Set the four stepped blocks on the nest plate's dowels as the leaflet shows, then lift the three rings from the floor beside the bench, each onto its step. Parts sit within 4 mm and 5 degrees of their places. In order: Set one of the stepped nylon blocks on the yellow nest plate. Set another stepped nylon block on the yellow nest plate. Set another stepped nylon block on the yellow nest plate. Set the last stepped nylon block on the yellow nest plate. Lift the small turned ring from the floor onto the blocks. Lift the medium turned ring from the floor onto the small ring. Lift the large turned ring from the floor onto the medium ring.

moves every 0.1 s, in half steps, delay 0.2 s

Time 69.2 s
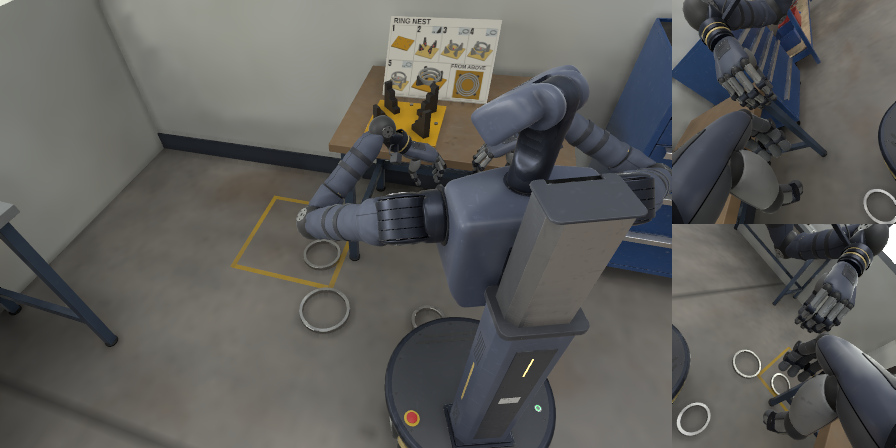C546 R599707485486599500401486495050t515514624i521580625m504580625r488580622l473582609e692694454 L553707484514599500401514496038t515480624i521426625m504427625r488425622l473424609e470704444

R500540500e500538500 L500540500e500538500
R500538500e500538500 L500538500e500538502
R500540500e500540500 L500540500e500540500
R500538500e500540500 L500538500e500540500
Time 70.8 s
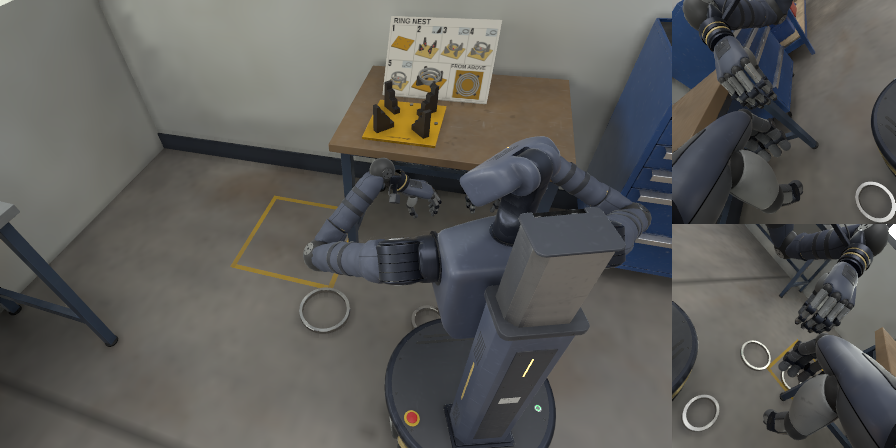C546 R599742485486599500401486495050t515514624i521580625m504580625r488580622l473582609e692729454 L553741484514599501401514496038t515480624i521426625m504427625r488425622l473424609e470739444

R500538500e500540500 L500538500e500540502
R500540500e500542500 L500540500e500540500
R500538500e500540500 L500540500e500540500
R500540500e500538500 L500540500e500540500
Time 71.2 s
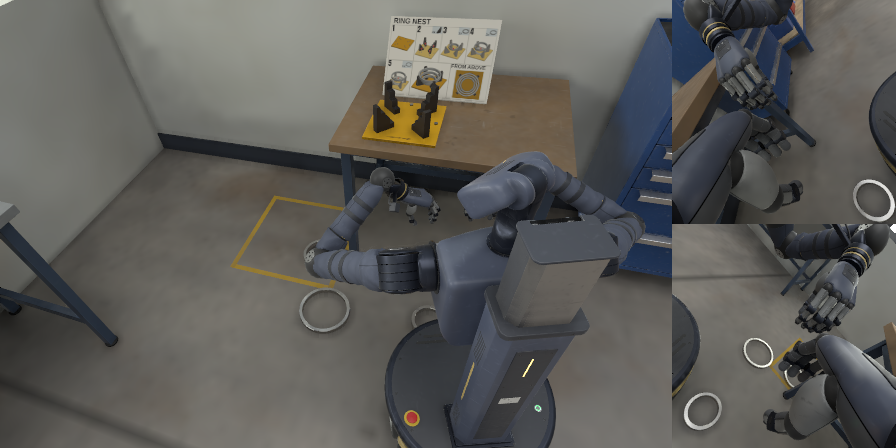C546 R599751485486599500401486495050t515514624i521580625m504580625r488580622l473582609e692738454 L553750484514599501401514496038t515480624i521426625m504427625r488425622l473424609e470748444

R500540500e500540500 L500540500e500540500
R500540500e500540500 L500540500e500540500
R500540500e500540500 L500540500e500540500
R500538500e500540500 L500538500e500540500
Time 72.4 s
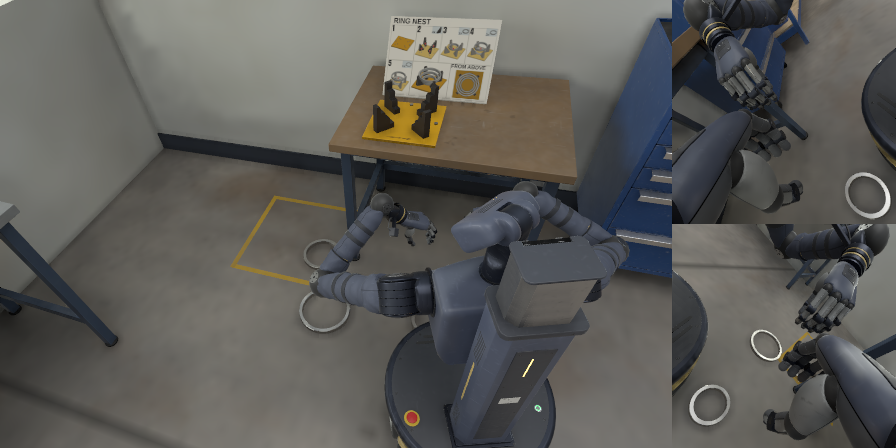C546 R599776485486599500401486495050t515514624i521580625m504580625r488580622l473582609e692764454 L553776484514599501401514496038t515480624i521426625m504427625r488425622l473424609e470774444

R500522500e499530504 L500522500e501530506
R500516500e500520502 L500516500e500520502
R500510500 L500510500e500510500
hold
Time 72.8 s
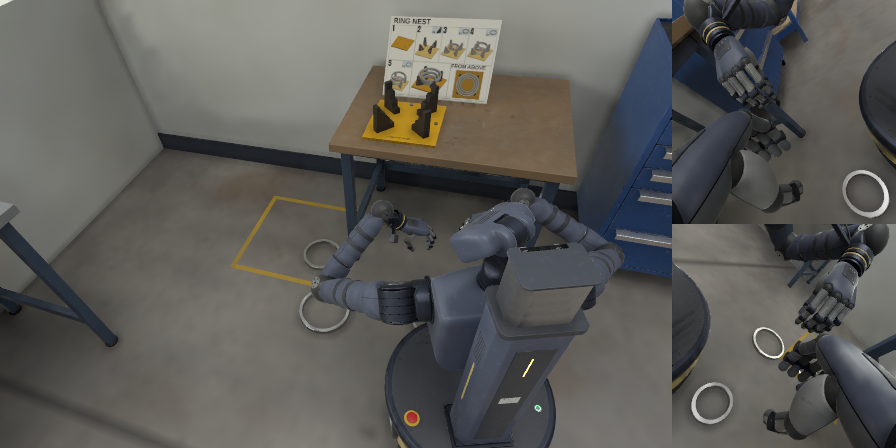C546 R599783485486599500401486495050t515514624i521580625m504580625r488580622l473582609e692772455 L553783484514599501401514496038t515480624i521426625m504427625r488425622l473424609e470782445

hold
R498520500 L500520498
R494540499 L500542498
R490564498 L500564498
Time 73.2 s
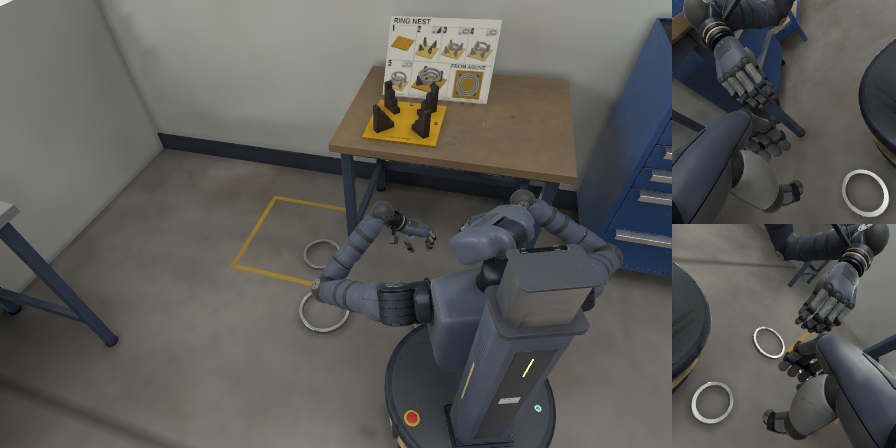C546 R599784485486599500401486495050t515514624i521580625m504580625r488580622l473582609e692773455 L553784484514599501401514496038t515480624i521426625m504427625r488425622l473424609e470783445

R488582498 L498582498
R488596498 L498596498
R486602498 L501602496
R486604498 L501606496
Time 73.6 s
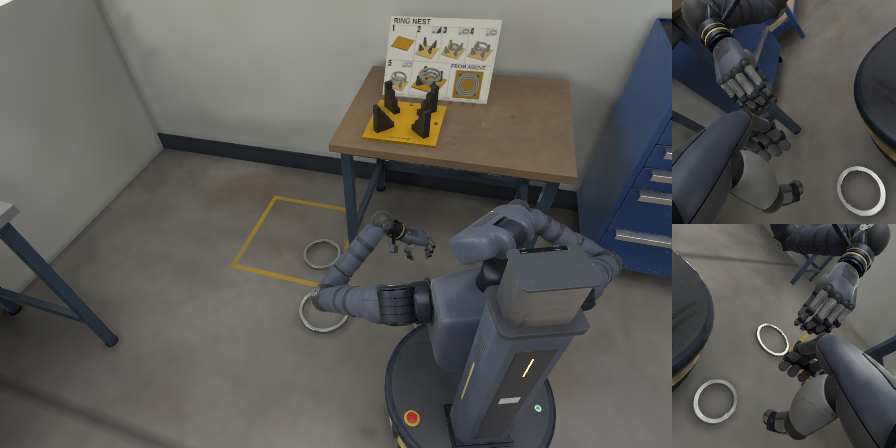C546 R597797485486599500401486495050t515514624i521580625m504580625r488580622l473582609e692778451 L553797483514599500401514496038t515480624i521426625m504427625r488425622l473424609e469788438

R486604498 L500606498
R486606496 L500606498
R486606496 L501604496
R486604498 L501604496
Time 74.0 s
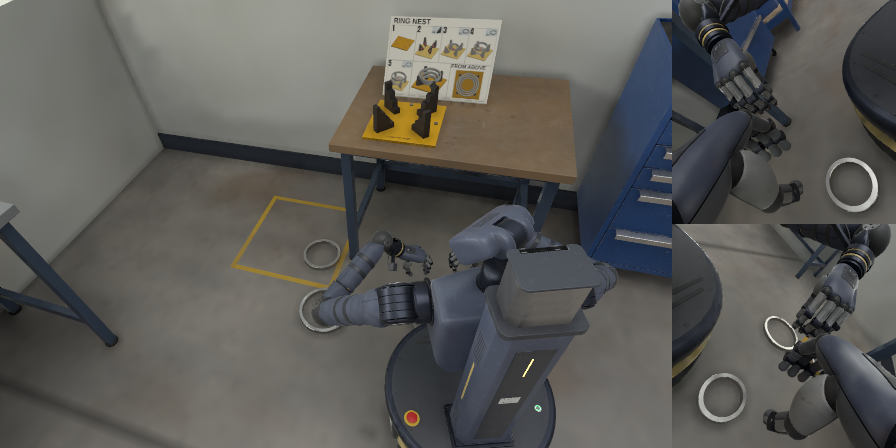C546 R594820485486599499401486495050t515514624i521580625m504580625r488580622l473582609e689787445 L553820483514599500401514496038t515480624i521426625m504427625r488425622l473424609e470794429

R486604498 L500604498
R486604498 L500606498
R488604498 L501606496
R488604498 L501604496
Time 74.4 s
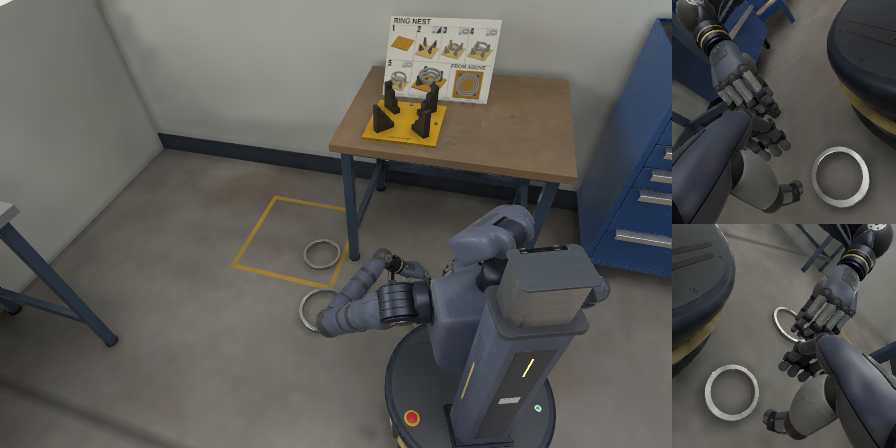C546 R592840484486599499401486495050t515514624i521580625m504580625r488580622l473582609e684795441 L553840482514599500401514496038t515480624i521426625m504427625r488425622l473424609e473800423

R488604498 L500604498
R488604496 L500604498
R490602496 L500602498
R494596499500502500500 L500596498
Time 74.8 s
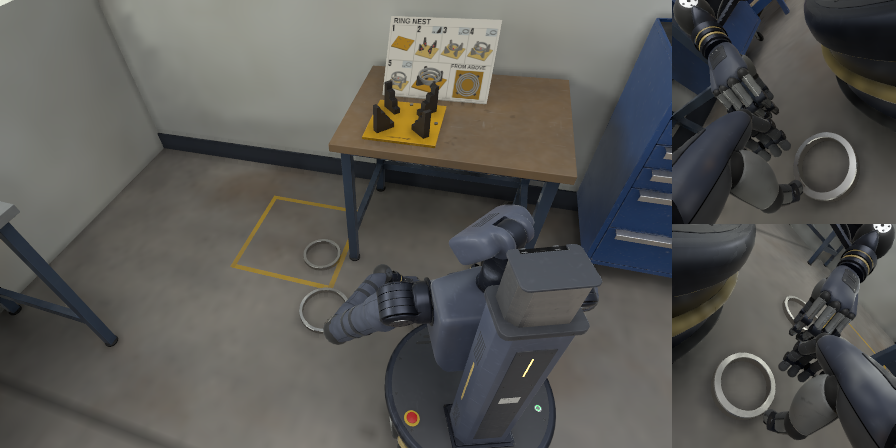C546 R589866484486599499401486495050t515514624i521580625m504580625r488580622l473582609e677803438 L553866482514599500401514496038t515480624i521426625m504427625r488425622l473424609e479806420

R498584500 L500584498
R500562500 L500562500
R500540500 L500540500
R500520500 L500520502
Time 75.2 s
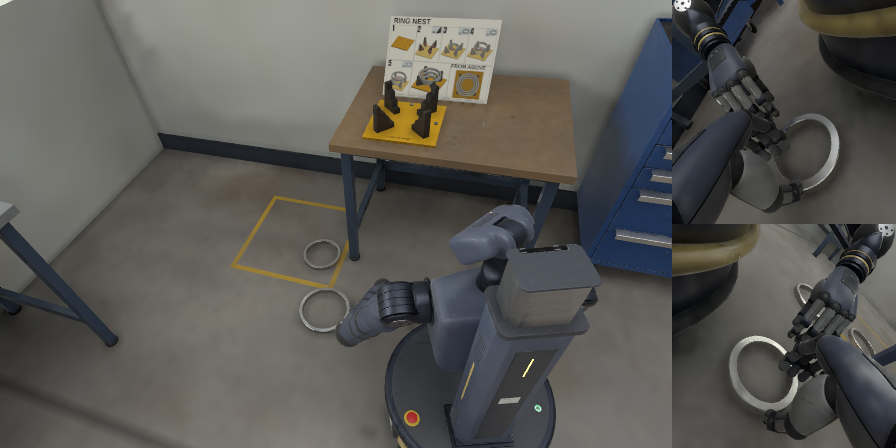C546 R587887483486599499401486496050t515514624i521580625m504580625r488580622l473582609e666809436 L553887481515599500401515496038t515480624i521426625m504427625r488425622l473424609e488811420

R500506500
hold
hold
R498516500 L498516500
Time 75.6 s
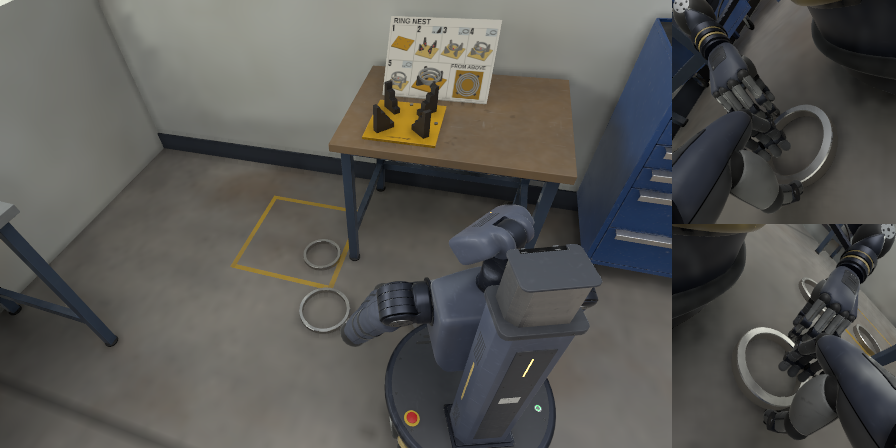C546 R587893483486599499401486496050t515514624i521580625m504580625r488580622l473582609e663811436 L553893482514599501401514496038t515480624i521426625m504427625r488425622l473424609e492812421

R498532502 L498532500500500502500
R498536500 L498536500
R500530502 L500532502
R500528500 L500528502
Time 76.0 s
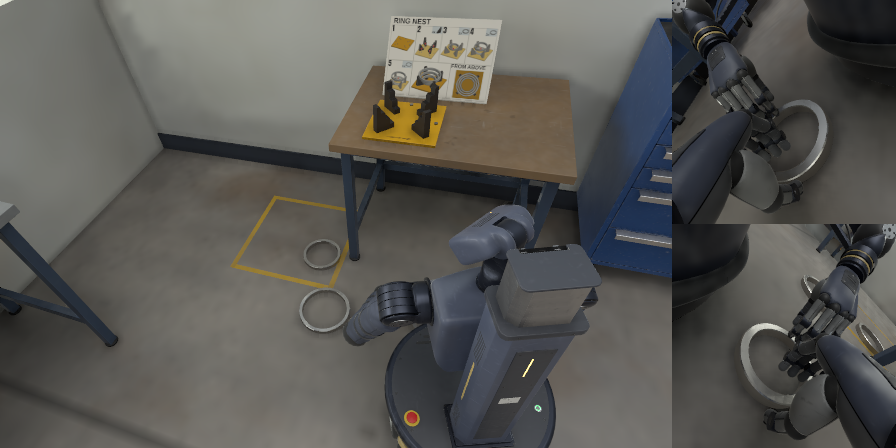C546 R587897483486599499401486496050t515514624i521580625m504580625r488580622l473582609e660811436 L553897481514599500401514496038t515480624i521426625m504427625r488425622l473424609e494813422

R500526500 L500524502
R500516500 L498514500
L500504500
hold
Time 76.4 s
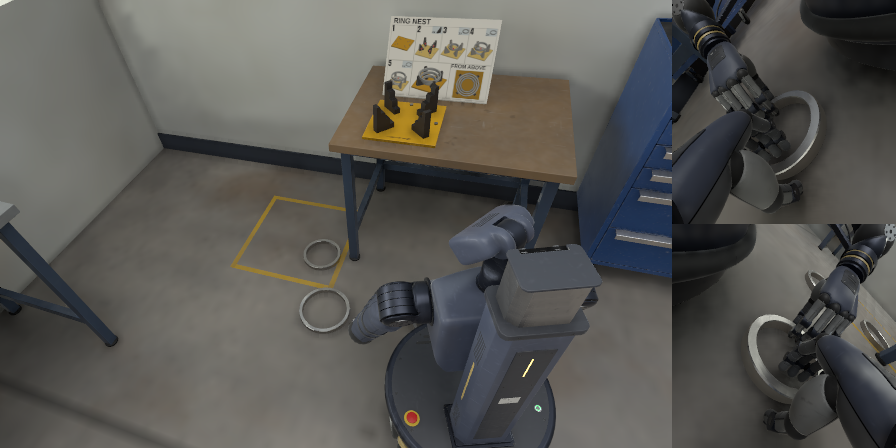C546 R587903483486599499401486496050t515514624i521580625m504580625r488580622l473582609e655813436 L552903482514599500401514496038t515480624i521426625m504427625r488425622l473424609e498814424

hold
Rt500505500i500496500m500496500r500496500l500496500 Lt500496500i500503500m500504500r500504500l500504500
R500502500t500506500i500495500m500495500r500495500l500495500 L500502500i500504500m500505500r500505500l500505500
R500504500i500495500r500495500 L500504500t500496500r500505500l500505500
Rt500504500i500495500m500495500r500495500l500495500 Lt500496500i500504500m500505500r500505500l500505500
R500502500t500504500i500495500m500495500r500494500l500495500 L500502500i500504500m500505500r500505500l500505500
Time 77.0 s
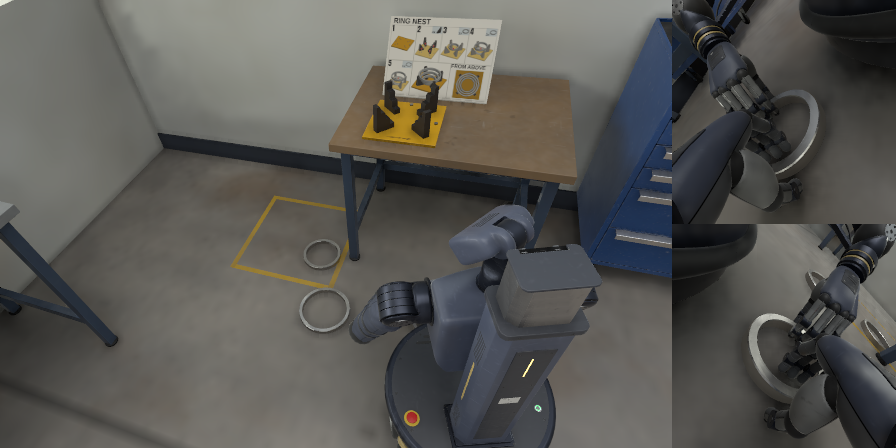C546 R587903483486599499401486496044t515518624i521577625m504577625r488577622l473578609e654813437 L552903482513599500401513496033t515477624i521429625m504430625r488429622l473427609e499814424

R500504500500498500500t500504500i500495500r500494500l500495500 L500504500t500497500m500505500r500501500l500505500
R500506500t500505500i500495500m500495500r500494500l500495500 Lt500497500i500504500m500505500r500499500l500505500
R500506498500500500500i500495500m500496500r500499500l500495500 L498504500t499496500i500504500m500505500l500505500
Rt499505500i500495500m500495500l500495500 Lt499496500m500505500l500505500
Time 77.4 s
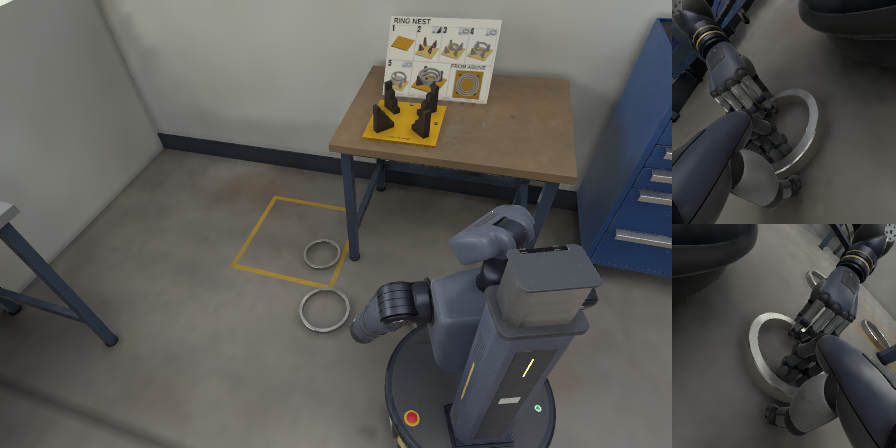C546 R587904483486599499401486496036t515520625i521571625m504571625r488571622l473573609e654813437 L553904482514599500401514496025t515474624i521433625m504435625r488432622l472432609e499814425

Rt499507499i500495500m500495500l500495500 Lt499495500i500504500m500500499l500505500
Ri500495500m500495500l500495500 Lt499495500i500504500m500500499l500505500
Rt500507499i500495500m500495500l500495500 Lt500494500l500505500
Rt500506500i500495500m499500500l500495500 Lt500495500i500504500l500505500
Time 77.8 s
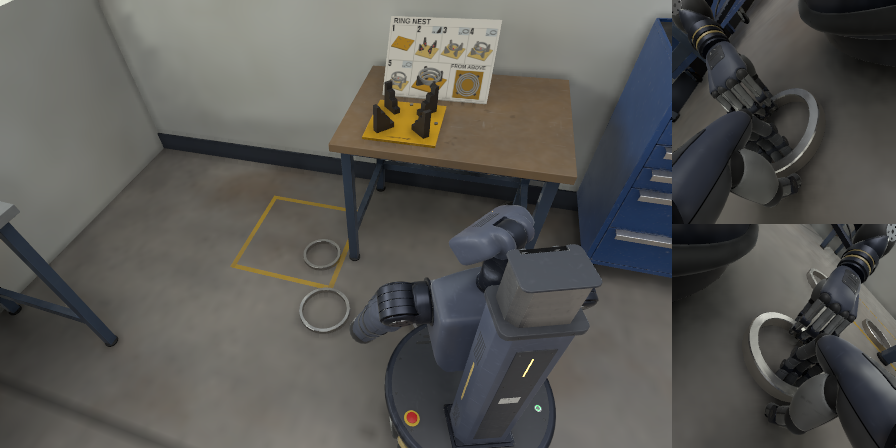C546 R587904484487599499401487495028t515522625i521564625m504565625r488570622l472567609e654813437 L552904482513599500401513496019t515472625i521437625m504438626r488430622l472439609e499814425

Rt500505500i500499500m500501500l500495500 L498506498t500495500i500499500l500506500
Rt500505500l500495500 Lt501493498i500503499m500502500r500502499l500499500
Rt500507500l500495500 Lt502479492i499510496m500505498r500504499
Rl500495500 Lt504468484i499517493m500509496r500505499
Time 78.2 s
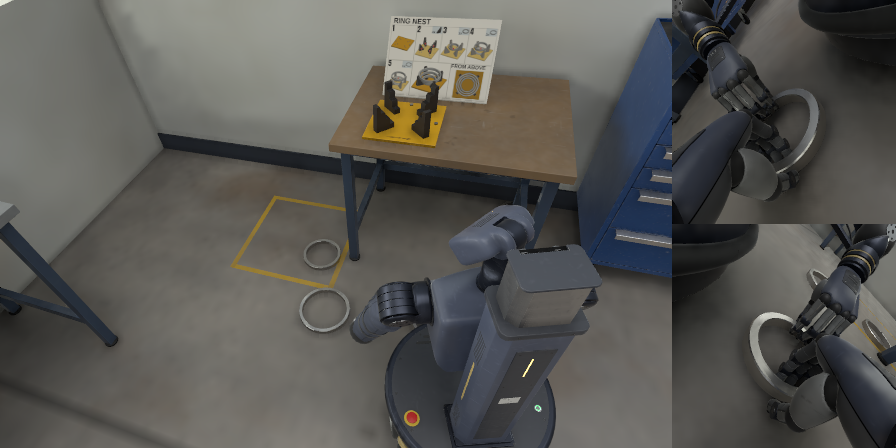C546 R587904483487599499401487495021t515526625i521561626m504564625r488570622l472560609e654813437 L553904482514599501401514496013t515467625i521440626m504438625r488430622l472443610e499814424

Rt500508500l500496500 Lt504467483i499518492r500505499l500499500
Rt500509499 Li499519493m500510496r500506498l501501500
Rt500510499 Lt504468484
Rt500512499
